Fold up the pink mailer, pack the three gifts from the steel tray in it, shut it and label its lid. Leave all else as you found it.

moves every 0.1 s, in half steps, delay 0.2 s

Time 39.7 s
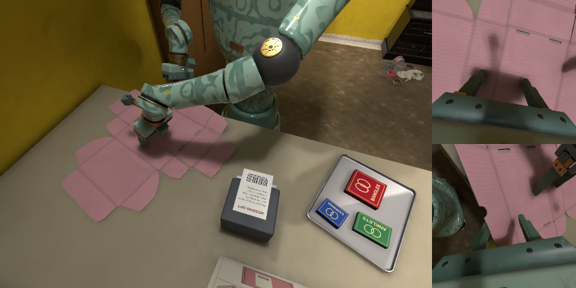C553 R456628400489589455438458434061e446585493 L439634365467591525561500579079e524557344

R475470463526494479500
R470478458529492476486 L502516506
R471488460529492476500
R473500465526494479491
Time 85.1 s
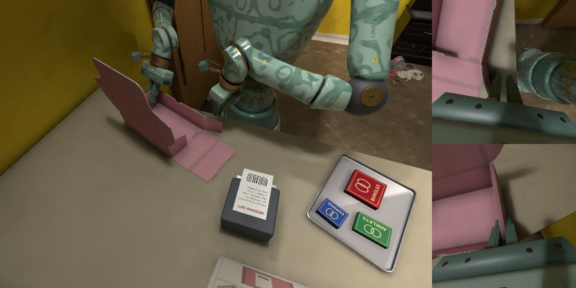C553 R432627398462580453422500562008e442581495 L494626379469594515560507580012e579579344

L488512442500500500508
L481498441
L477498458500500500525
L476500477
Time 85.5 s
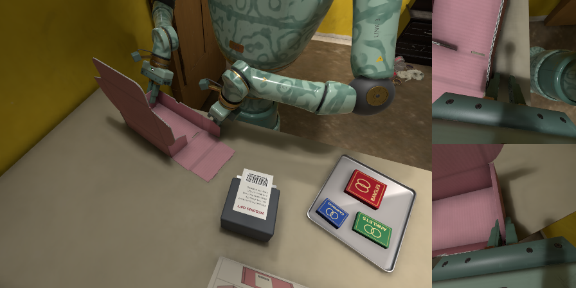C553 R432627398462580453422500562008e442581495 L492632369469594515560507580020e579577342

L476500494500498500520
L475502508
L471500514500500500505
L467500520
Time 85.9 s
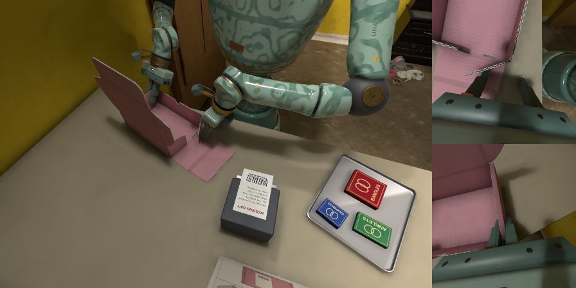C553 R432627398462580454422499563008e442581495 L487632367469594515559506580065e575578342

L462500524500500500496
L463500525
L464500529500500500482
L469498530
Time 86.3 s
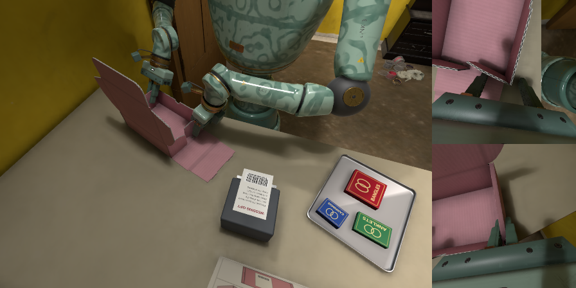C553 R432627398462580454422499563008e442581495 L479632372470594516559506580065e566580345

L473498530501500502460
L475496525501500502460
L481496516500500500482
L486496514
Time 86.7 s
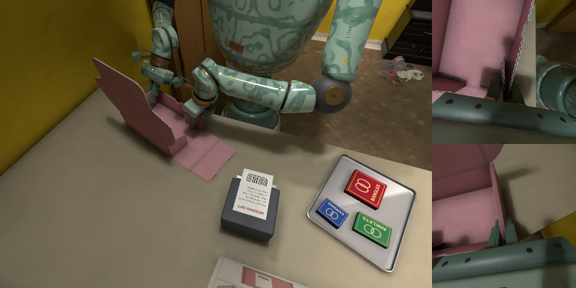C553 R431627399462580454422499563009e442581495 L473632377469594515559507580009e560581348

L493496516
hold
L494496513
R511506496
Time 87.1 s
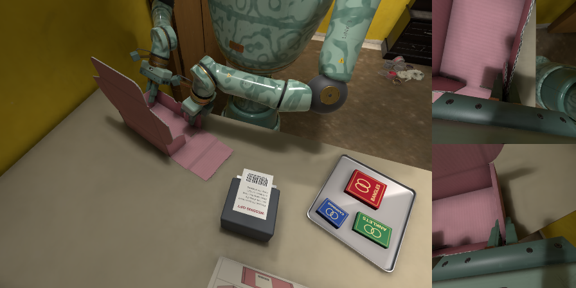C553 R431627399462580454422499562008e441581496 L472632378468594513559508581008e559581348

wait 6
L486494503506504498540
L480494493506504500540
L477496479504502499540
L481494473501498497520
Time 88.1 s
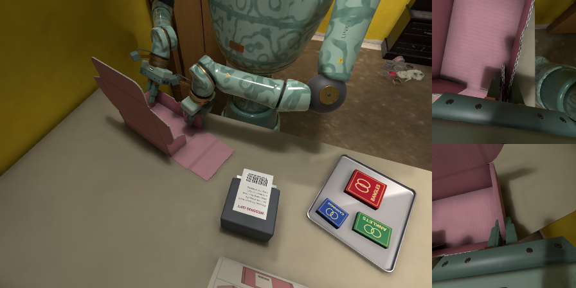C553 R432627399462580453422499562008e442581495 L470631377468594515560507580046e557581348

L490474480500492500500
L498450490498482501500
L508430493498472501500
L518412491498464501497
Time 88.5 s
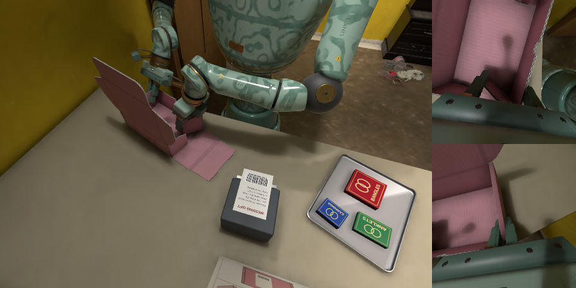C553 R432627398463580453422501562009e442581495 L468626373468594513554507584068e555579346

L549418483496456501500e531492481
L578436474496450501500
R501506504501500502495 L590464471498456501500
R498506505492500490500e485484517 L583484476498464501500
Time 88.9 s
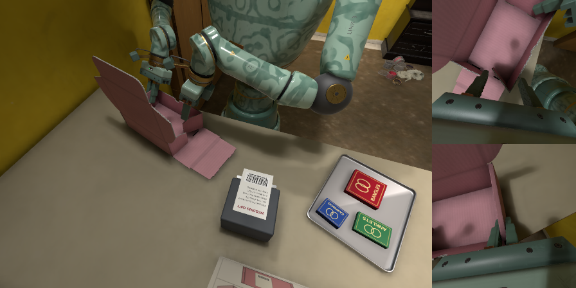C553 R432627398463580453422501562009e441581495 L478610370465594501527509596065e562577342

R496506506487500484500 L566492482497472499500
R496506506486500482500 L551494488497480499500
R496506506488500485500 L528498493499490498500
R498506505491500488500
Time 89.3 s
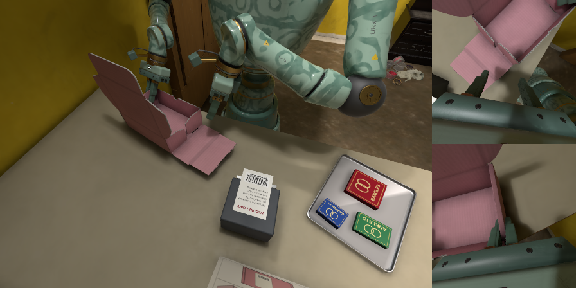C553 R431627399472579446422514561008e438577500 L492607366465593492506511599065e575576340

R500506504495500493500
hold
hold
L527510498501474504500
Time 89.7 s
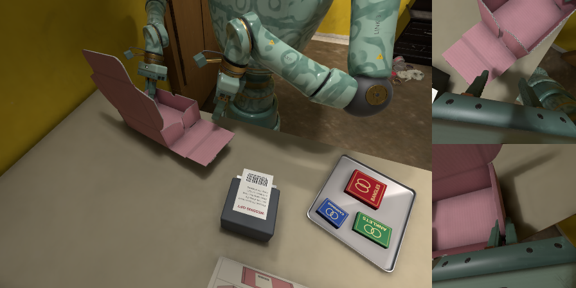C553 R430627399476578442423521561008e437575502 L493608365466594492505511599065e575575339

L554522496505448507500
L567532495506434509500
L565540491504428511500
L555550482495430521500
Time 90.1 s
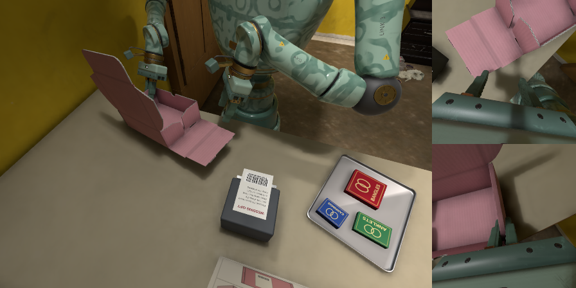C553 R430627399476578442423521561008e437575502 L503612364466593484472507596065e586578344

L544560474484436530500
L531566470478442532500
L521566466478450532500
L495544461485472521500e503506514
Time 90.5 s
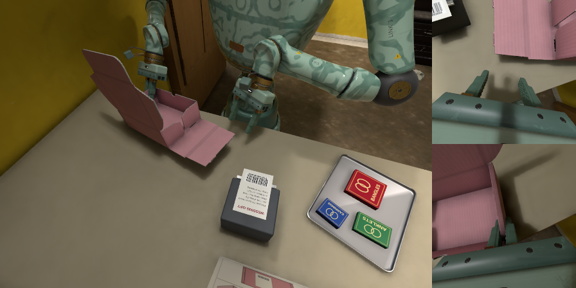C553 R430627399476578443423521561008e437575502 L513625359463583459428503570065e601580355

L473520455e480502487
L461504451e470500478
L462498457501500502500e472498479
R503506501505500507500 L472494479506500509500
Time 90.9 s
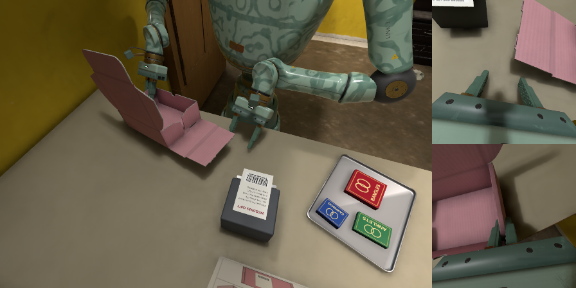C553 R430627399476578443423521561008e437575502 L509631350461577449420500560065e599581354

R504508500509500512500 L481488501513500516500
R504508500512500515500 L478480515521500526500
R506508498513498516500 L468472523527500535500
R506508498511498517500 L460464529532502539500
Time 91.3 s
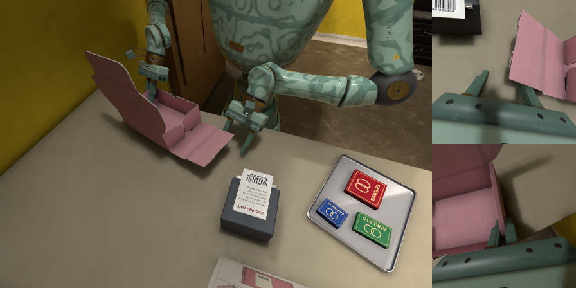C553 R431627399470580447423512562008e438577499 L503628348452576456421485559065e599579351

R506508498510496513500 L456460530535504535500e510478477
R504508499508496510500 L456458526536506527500e496478469
R504508500505496507500 L456454513534508515500e483476462
L444448488526512500500
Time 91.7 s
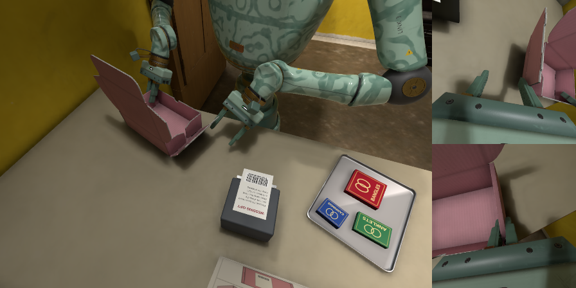C553 R431627399463580453423502563008e441581495 L494620355433571476430452553065e600575347

R501508504505496507500 L429442468520514490500
R500508504507494508495 L421460462513510490500
R501508504507492508494 L419480470507504495500
R505506502505490507494 L432496490499498498500
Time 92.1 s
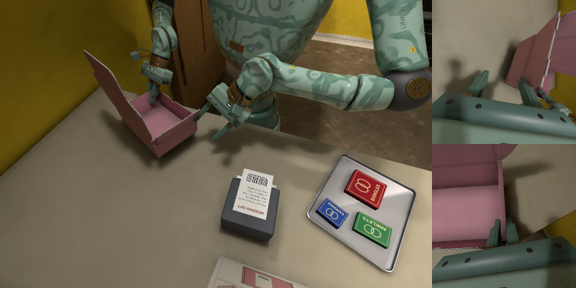C553 R431627398462580453424503565013e442581495 L481611350435576492432447551064e587570337

R509506501502488506493 L442508510493496498500
R510506498500484504493 L452522519493496498500
R514506497497482503492 L459532522497496499503
L466542524499498498500
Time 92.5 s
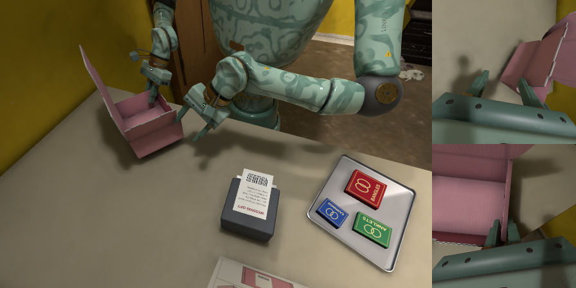C553 R430627399460581458426499568015e443582494 L470612350436576490431450553064e575574338

R511506496496484501493 L471546520498500494483
R508506499496486500494 L481540512490498485500
R506506500496488500495 L488534507482498477482e446508517
R504506500498490501495 L497528503475500469500
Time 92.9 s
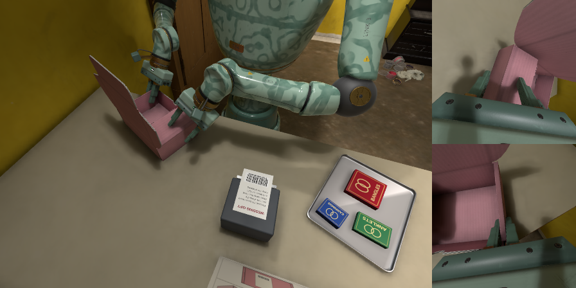C553 R431627399460580456424498565009e443582494 L464620354440579487429455553049e567579343

L504530499473500463506
L507528495473500463500
L509526494472500468496
L505526496472498479500
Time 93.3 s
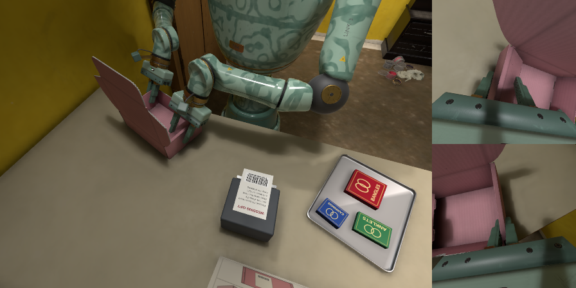C553 R431627399461580454423499564008e442581495 L464625355459587472421483559046e555580348

L501526497477498490490
L505516496483500500500
L510506492487500505465
L512500491491500506500
